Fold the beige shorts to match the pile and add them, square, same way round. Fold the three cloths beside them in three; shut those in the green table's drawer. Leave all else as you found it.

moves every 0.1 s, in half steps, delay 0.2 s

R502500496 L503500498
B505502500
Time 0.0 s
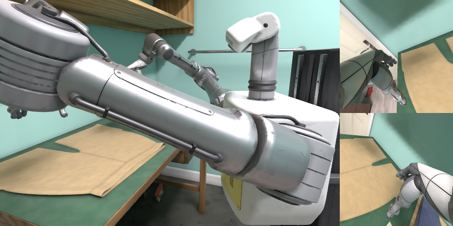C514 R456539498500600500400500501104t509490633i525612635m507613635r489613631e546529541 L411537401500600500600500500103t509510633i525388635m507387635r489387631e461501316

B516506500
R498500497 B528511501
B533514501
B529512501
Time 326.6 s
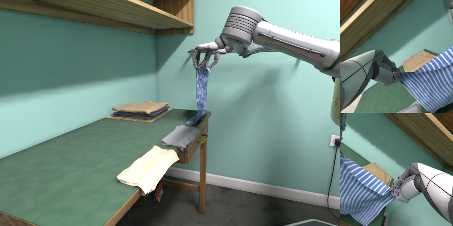C514 R555518598466593512412464531000t517540633i525551635m505552636r488552632e681482607 L535515547466593514585537463000t518455635i526444636m507449635r489449631e557478441

R526520489t505540478 L527520490t506456474
R527522490499500498500t505540478 L528522488499500498500t506456474
R525522490t505540478 L526522489499500498500t506456474
R525518490500500497500t505540478 L525518490t506456474
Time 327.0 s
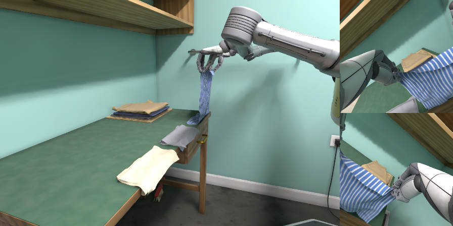C514 R561523597466593512412464531000t517540633i525551635m505552636r488552632e686483609 L540519546467593514586536463000t518455635i526444636m507449635r489449631e557478441

R523516491500500497500t505540478 L523516491499500498500t506456474
R519512492t505540478e507498500 L519514492499500498500t506456474
R514510492499500498500t505540478 L514512492t506456474
R508504494t505540478 L508506494t506456474
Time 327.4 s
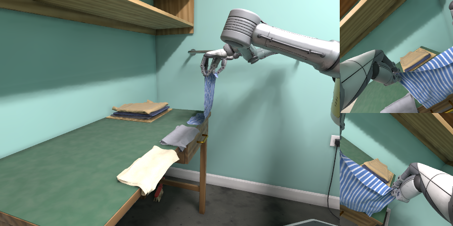C514 R565527596467594512412465531000t517540633i525551635m505552636r488552632e689485610 L545523544468594514586535463000t518455635i526444636m507449635r489449631e557480441

Rt505540478 Lt506456474
Rt505540478 Lt506456474
R500498497t505540478 Lt506456474
Rt505540478 Lt506456474
Rt505540478 Lt506456474
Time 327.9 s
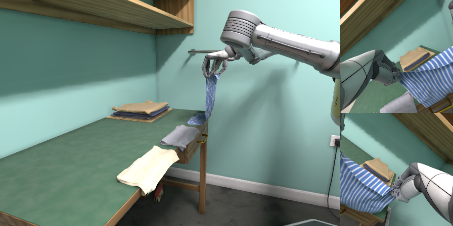C514 R567529595468594511411466531000t517540633i525551635m505552636r488552632e691484610 L547525544468594514586534463000t518455635i526444636m507449635r489449631e556481442

Rt505540478 Lt506456474
Rt505540478 Lt506456474
Rt505540478 Lt506456474
Rt505540478 Lt506456474
Rt505540478 Lt506456474
R499498498t505540478 L499500498t506456474
R493504500501500502500t505540478 L493504500t506456474
R487510502502500503500t505540478 L488510504501500502500t506456474
R480514507502500503500t505540478 L480514507502500503500t506456474
R474516508501500504500t505540478 L474518508503500505500t506456474
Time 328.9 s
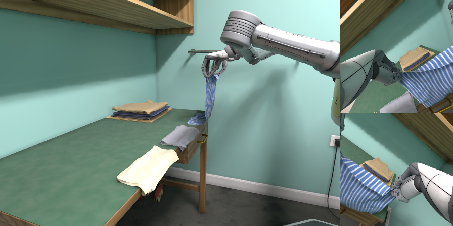C514 R566529595468594511411466531000t517540633i525551635m505552636r488552632e690485610 L546525544468594514586534463000t518455635i526444636m507449635r489449631e556481442

R473520510502500506500t505540478 L473520510503500505500t506456474
R473522510502500506500t505540478 L473520510502500506500t506456474e496520508
R473520510502500506500t505540478 L473520510502500506500t506456474e497514507
R474518508502500506500t505540478 L473520510503500505500t506456474
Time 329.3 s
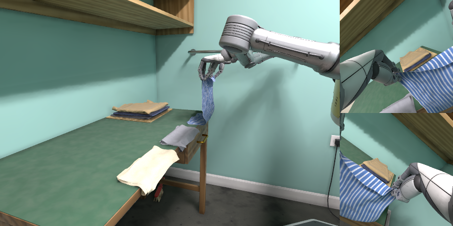C514 R561533598465593512412463531000t517540633i525551635m505552636r488552632e686489610 L541529546466593515585537464000t518455635i526444636m507449635r489449631e555485443

R474520508503500505500t505540478 L474520508503500505500t506456474
R474520508503500505500t505540478 L473522507503500505500t506456474
R474522508502500506500t505540478 L474522508503500505500t506456474
R474522508502500506500t505540478 L474522508503500505500t506456474
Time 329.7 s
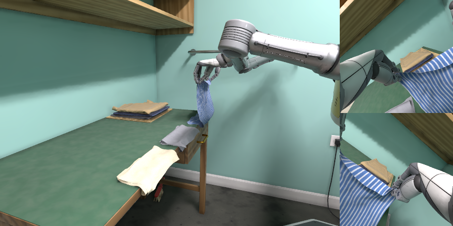C514 R555537600462591514414459531000t517540633i525551635m505552636r488552632e682493611 L535533549463591516584541464000t518455635i526444636m507449635r489449631e555488444

R475524510502500506500t505540478 L476524507502500506500t506456474
R474522508503500508500t505540478 L475524506502500506500t506456474
R474522508t505540478 L476522507503502505500t506456474
R476524507503500505500t505540478 L474522508503500505500t506456474e499522508
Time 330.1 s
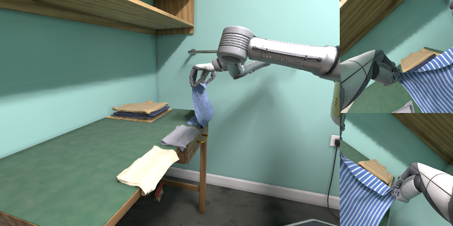C514 R549542602459590514415456530000t517540633i525551635m505552636r488552632e678499611 L529538551459590517583544465000t518455635i526444636m507449635r489449631e554493445

R475522506502500506500t505540478 L476526507503500505500t506456474e500522510
R476524507502500506500t505540478 L476524507505500507500t506456474
R477524509502500506500t505540478e474530494 L476524507503500505500t506456474
R477526506503500505500t505540478 L476524507502500506500t506456474
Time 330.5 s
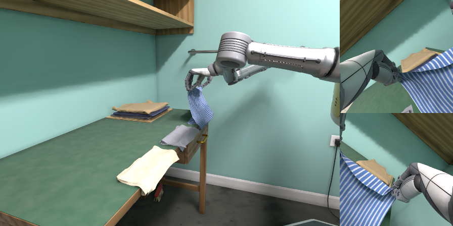C514 R544548605455588516417452529000t517540633i525551635m505552636r488552632e674506611 L524544553456588519581547465000t518455635i526444636m507449635r489449631e554497447

R477524506503500505500t505540478 L477526506502500506500t506456473
R477524506502500506500t505540478 L477526506503502505500t506456473
R477526509502500506500t505540478 L477526506503500505500t506456474
R476526507502500506500t505540478 L476526507503500505500t506456474
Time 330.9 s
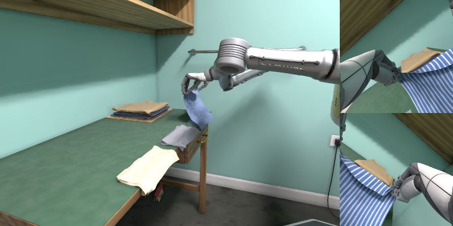C514 R539553607452586517419449529000t517540633i525551635m505552636r488552632e670511610 L519549555453586520579551466000t518455635i526444636m507449635r489449631e554502448

R477526506502500506500t505540478 L477526506503500505500t506456474
R479526505502500506500t505540478 L479526505503500505500t506456474e502524510
R482522505503500505500t505540478 L481522504502500506500t506456474e504518512
R485520503503500505500t505540478 L483518504t506456474
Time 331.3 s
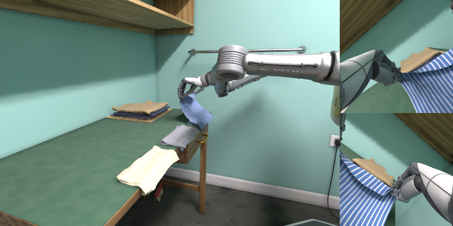C514 R533559609449584518421446528000t517540633i525551635m505552636r488552632e666519608 L513555557450584521577554467000t518455635i526444636m507449635r489449631e554507450

R488514504t505540478 L490516502502500503500t506456474
R491510501t505540478 L493510500t506456474
R497502500501500502500t505540478 L496504498t506456474
R500498497t505540478 Lt506456474
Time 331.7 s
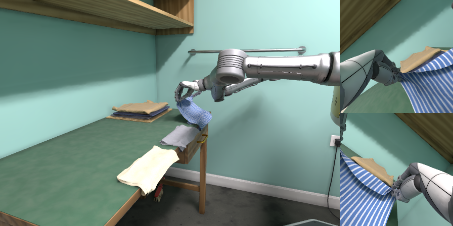C514 R530563610447582519422443527000t517540633i525551635m505552636r488552632e664526607 L510559559448582522576557468000t518455635i526444636m507449635r489449631e554510452

Rt505540478 Lt506456474
Rt505540478 Lt506456474
Rt505540478 L500498497t506456474
Rt505540478 Lt506456474
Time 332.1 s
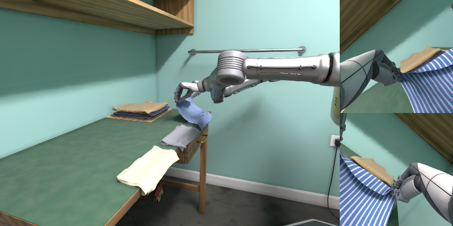C514 R529564610446582519423443527000t517540633i525551635m505552636r488552632e663527606 L509560559448582523576557468000t518455635i526444636m507449635r489449631e554511452

Rt505540478 Lt506456474
Rt505540478 Lt506456474
Rt505540478 L500496497t506456474
Rt505540478 Lt506456474
Rt505540478 Lt506456474
Rt505540478 L500498497t506456474
R499494498t505540478 L497496500t506456474
R496490501t505540478 L496492501t506456474
R491486501t505540478 L491488501t506456474
R487484502t505540478 L490484502t506456474
R487482502t505540478 L487484502t506456474
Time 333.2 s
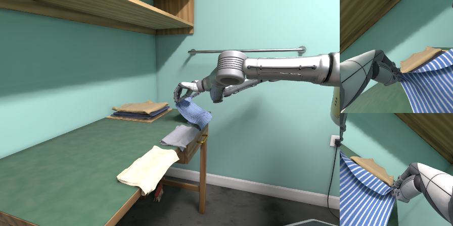C514 R529563611446582519423443527000t517540633i525551635m505552636r488552632e663526606 L508559559448582522576557468000t518455635i526444636m507449635r489449631e554511452

R487484502t505540478 L487484502t506456474
R491488501t505540478 L490488500t506456474
R493490500t505540478 L493490500t506456474
R497492500t505540478 Lt506456474
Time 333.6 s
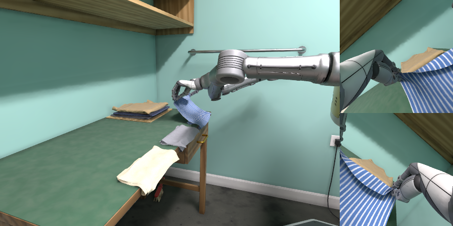C514 R526561612446582519422443527000t517540633i525551635m505552636r488552632e660525605 L505557560448582523576557468000t518455635i526444636m507449635r489449631e554510453

Rt505540478 Lt506456474
Rt505540478 Lt506456474
Rt505540478 Lt506456474
Rt505540478 Lt506456474
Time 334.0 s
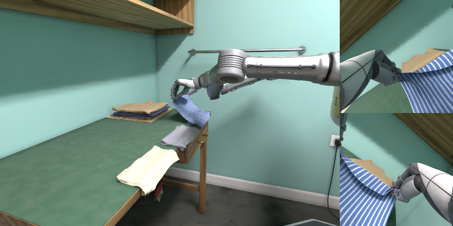C514 R525560612446582519422443527000t517540633i525551635m505552636r488552632e659524605 L504556561448582523576557468000t518455635i526444636m507449635r489449631e555510453

R503498498t505540478 L503500498501500502500t506456474
R507502495501500502500t505540478 L508504494t506456474
R513508494501500504500t505540478 L514512492501500504500t506456474
R518516490502500506500t505540478 L519516489502500506500t506456474e497512500
R522518489502500506500t505540478 L524520488502500506500t506456474e497514500
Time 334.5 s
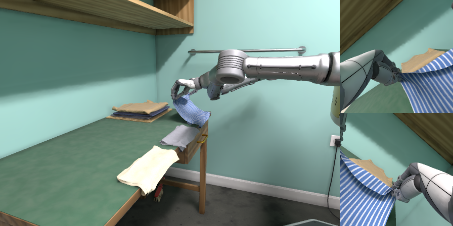C514 R525560612446582519423443527000t517540633i525551635m505552636r488552632e660525605 L505556561447582523575558468000t518455635i526444636m507449635r489449631e555510453

R524518488502500506500t505540478e518534502 L525520487503500505500t506456474e498516501
R524518488503500508500t505540478e518532502 L525522487503500505500t506456474
R522516487503500508500t505540478e517532500 L525520487503500508500t506456474
R524520486502500506500t505540478 L525522487502500506500t506456474
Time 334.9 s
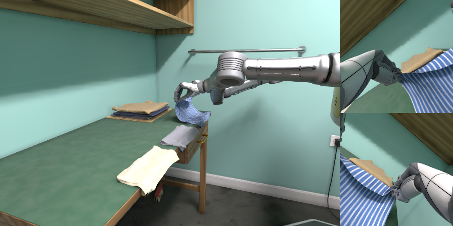C514 R529564611443579520425439527000t517540633i525551635m505552636r488552632e664531606 L509560559444579524573561469000t518455635i526444636m507449635r489449631e554513452

R524518488502500506500t505540478 L525520487502500506500t506456474
R524518488502500506500t505540478 L526520489503500505500t506455474
R524516488503500508500t505540478 L528522488505500507500t506455474
R524516488505500507500t505540478 L525520487503500508500t506455474
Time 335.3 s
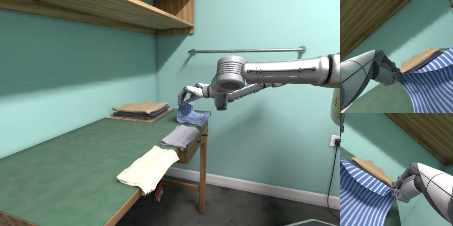C514 R533568609439576522428435526000t517540633i525551635m505552636r488552632e669537607 L514565557440576525570565470000t518455635i526444636m507449635r489449631e554516451

R524516488502498506500t505540478 L527518486502500506500t506455474
R524514488502498506500t505540478 L527518486502500506500t506455474e503516508
R526514489503500508500t505540478 L528520488503500508500t506455474e505516507
R526514489503500508500t505540478 L528518488503500508500t506455474
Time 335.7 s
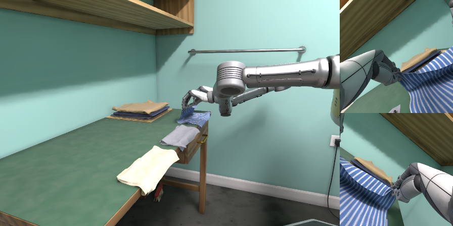C514 R538571607436573523431432524000t517540633i525551635m505552636r488552632e674543607 L519569555437573527567569471000t518455635i526444636m507449635r489449631e554521451

R525514487503500508500t505540478 L527518486503500505500t506455473
R525514487503500508500t505540478 L527518486503500505500t506455473
R525514487503500508500t505540478e519526496 L528518488503500508500t506455473
R525512487503500508500t505540478e519522496 L528516488503500508500t506455474
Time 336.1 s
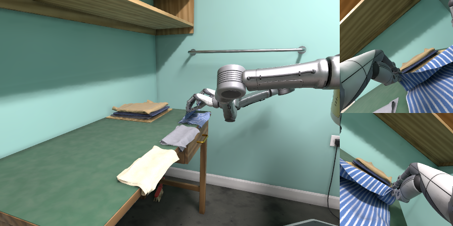C514 R543574605432569524435428523000t517540633i525551635m505552636r488552632e679550606 L525573553434569528564572473000t518455635i526444636m507449635r489449631e554524451

R525512487503500508500t505540478e520526493 L528516488503500508500t506455474
R525510487502500506500t505540478 L527514486503500508500t506455474
R522508489502500506500t505540478 L525516487502500506500t506455474e506516508
R518508490503500505500t505540478 L522510489503500505500t506455474
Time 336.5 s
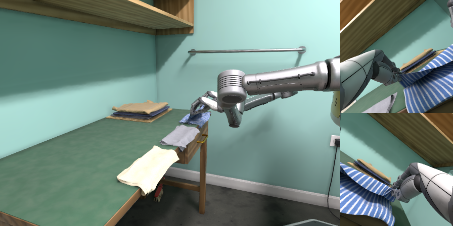C514 R548577603428565525439424522000t517540633i525551635m505552636r488552632e684554605 L530576551430565530560576474000t518455635i526444636m507449635r489449631e555528452

R514506492502500503500t505540478 L516508491502500503500t506455474
R510502493502500503500t505540478 L511506492t506455474
Rt505540478 Lt506455474
R502500496t505540478 Lt506455474
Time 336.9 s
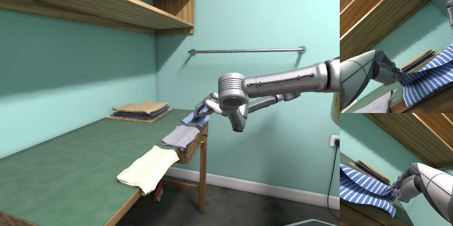C514 R552579602426562526441422521000t517540633i525551635m505552636r488552632e688558605 L535579549428562531557578476000t518455635i526444636m507449635r489449631e556531452

Rt505540478 Lt506455474
Rt505540478 L502498499501500502500t506455474
Rt505540478 Lt506455474
Rt505540478 Lt506455474
Rt505540478 Lt506455474
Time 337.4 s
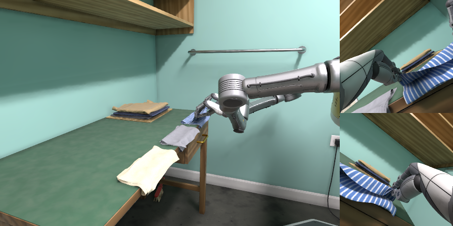C514 R552580601426561527442421520000t517540633i525551635m505552636r488552632e689559604 L535580549428562531557579476000t518455635i526444636m507449635r489449631e556532452

Rt505540478 Lt506455474
R505498497t505540478 L502498496t506455474
R507500495t505540478 L507500495t506455474
R510502493500500503500t505540478 L508502494500500503500t506455474
R510502493501500504500t505540478 L510504493501500504500t506455474
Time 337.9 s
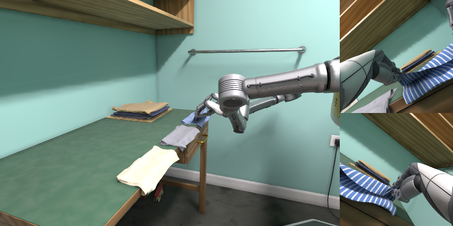C514 R553580601426562527442421520000t517540633i525551635m505552636r488552632e689559604 L535580549428561531557579476000t518455635i526444636m507449635r489449631e556532453

R511506495t505540478 L510506493502500503500t506455474
R509508496502500503500t505540478 L508508494502500503500t506455474
R507510495502500503500t505540478 L505510497502500503500t506455474
R502510496502500503500t505540478 L500512497t506455474
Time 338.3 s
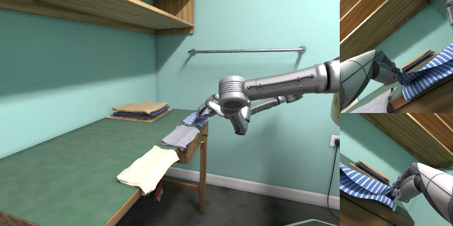C514 R555581600425560527443420520000t517540633i525551635m505552636r488552632e691561604 L537581548426560532555580476000t518455635i526444636m507449635r489449631e557534453

R500510497t505540478 L500512497501500502500t506455474m498513493
R500510497t505540478 L500510497t506455474e505506507
R500508497501500502500t505540478 L503510498501500502500t506455474e505504507
R500506497t505540478 L502508499t506456473
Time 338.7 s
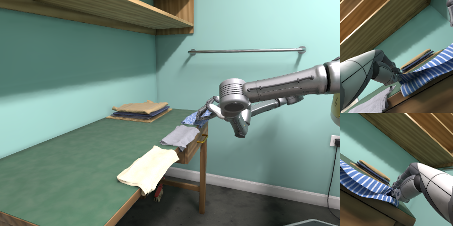C514 R555584600424558527445419519000t517540633i525551634m505552636r488552632e692563602 L537584548425558532554581477000t518455635i526444636m507449635r489449631e557536453

R500506497t505540478 L500506497t506456473
Rt505540478 L500502497501500502500t506456473
R500500497t505540478 L500500497t506456473
Rt505540478 Lt506456473
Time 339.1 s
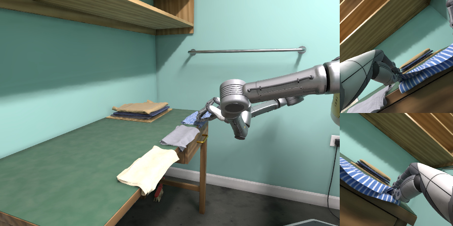C514 R555586600423558528446418519000t517540633i525551635m505552636r488552632e692565601 L537585548425558532553582477000t518455635i526444636m506450635r489449631e558537454

Rt505540478 Lt506456473
Rt505540478 Lt506456473
Rt505538480i493479488m500487492r500501500 Lt506458475i492526486m499511493r500499500
R499494498t502524490i497492496m501498496r500508501 L499496498t503475487i496513494m500500497r500491501
R499492498t499499499i501515502m501518501r500520500 L497492500t498504498i499490500m500488499r500477502
R497492500t497484501i500523501m501522500r500523500 L497492500t497521500i499480500m500475501r500477500
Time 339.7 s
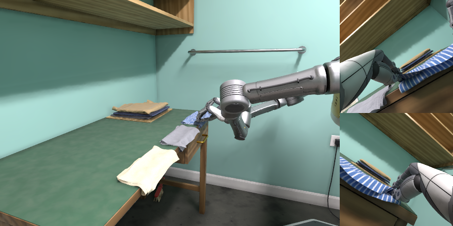C514 R555586600423558528445418519000t517540633i525551635m505552636r488552632e692565601 L537586548425557533553582478000t518454635i526444636m506449635r489448632e558537454

R497492500t496478502i500524500m500520500 L497492500t496526501i499479500m500476502r500486499
R496490498i500516499m500512499r500509499 L497492500i499485499m500482501r500492498
R496490498t499494500i500506499 L496492498t499507500i499495499m500494500
R496492498 L499492498i499501499m500499500
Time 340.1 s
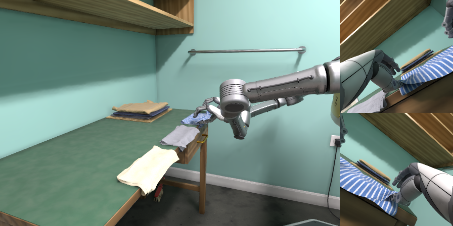C514 R554585601423558528445418519032t515526634i525575636m506574635r488576632e691565601 L537584548425557533553582478033t515474634i526423636m506425635r489425632e558537454

R499492498i500499500 L499492498t500499500
R499492498t500501500 L497492500t500499500i500501500m500501500
R499492498 L497494500
Rm500499500
